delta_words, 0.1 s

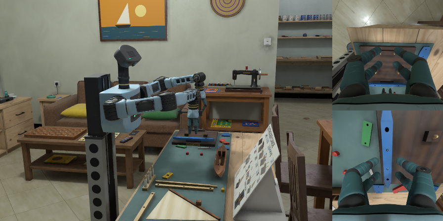R 153 588 1979, 1 100 1, 22 -1 98, 36, tips 19 -26 131, 19 26 131, -19 26 131, -19 -26 131. L 212 529 2252, 0 100 -1, 98 0 -20, 26, tips 19 21 131, 19 -21 132, -19 -20 131, -19 21 131. Base. Camera 687, 0 23 97, 100 2 0

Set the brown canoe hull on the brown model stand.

R away 1 close 1t500500500i500500500m500500500r500500500 L down 1 away 1 tipaway 0 open 1i500500500m500500500r500500500 B500494500
